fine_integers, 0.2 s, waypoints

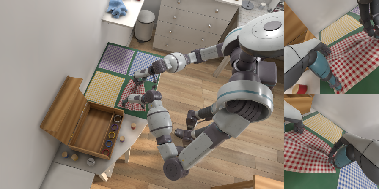R 590 -64 53, 0 1 -100, 100 5 0, 0, tips 24 56 150, 30 73 153, 5 58 153. L 575 117 22, 1 0 -100, -99 -12 -1, 119, tips 21 14 152, 30 -129 153, 6 -127 155. Base. Camera 440 741 1328, 7 -49 -87, -95 -29 9
59032,-6353,5260,-21607,-22723,-49,0,2398,5562,15008,2975,7316,15306,529,5850,15308,57503,11674,2223,-23425,20837,-114,11900,2135,1364,15184,2959,-12935,15335,584,-12744,15517,0,0,0

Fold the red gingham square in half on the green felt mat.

59049,-6360,5287,-21608,-22725,-55,0,2463,7338,14209,2935,6021,14808,648,5162,14934,57650,11501,3127,-23736,20643,-29,11900,2109,1475,15134,2953,-12960,15327,584,-12778,15460,-1,6,0
